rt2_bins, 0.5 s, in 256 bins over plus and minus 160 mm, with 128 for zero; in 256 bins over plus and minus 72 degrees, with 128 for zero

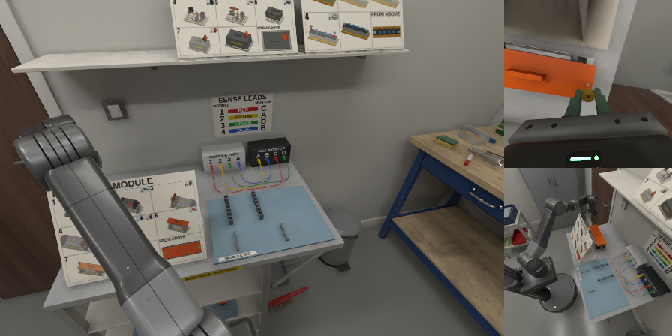R 729 262 168, 0 0 -100, -10 99 0, 24. Base. Camera -86 -31 711, 75 -30 -58, -37 -93 0

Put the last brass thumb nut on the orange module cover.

0 128 130 127 128 128 129 255 128 128 128
